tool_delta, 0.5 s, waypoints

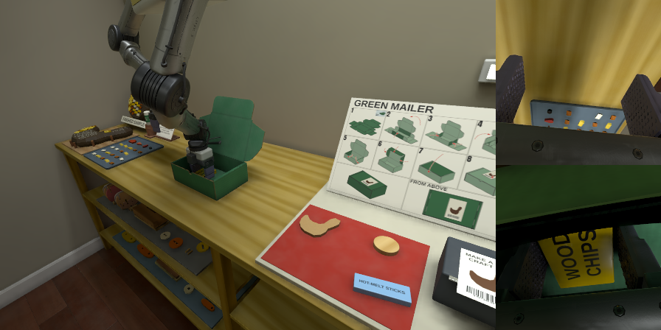R -207 461 866, 0 100 0, 75 0 -66, 69. L -336 296 972, 0 100 0, -66 0 -75, 94. Base. Camera 478, -3 45 89, 100 7 0

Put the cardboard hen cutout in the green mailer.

R498513420 L500500500500500500501 B500500500
